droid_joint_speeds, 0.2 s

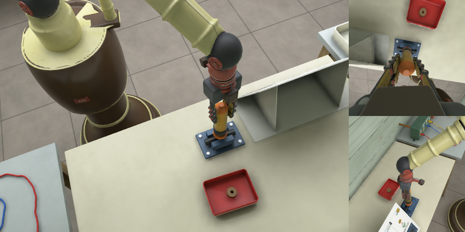R joints -48 29 25 71 0 55 25, 491 505 192, 1 0 -100, 40 -92 0, 38. Torso joints 246. Camera 932 381 995, -50 -2 -87, 16 98 -11

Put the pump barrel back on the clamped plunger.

[0.00, 0.05, 0.03, -0.01, 0.00, -0.06, 0.00, 0.77, 0.000]
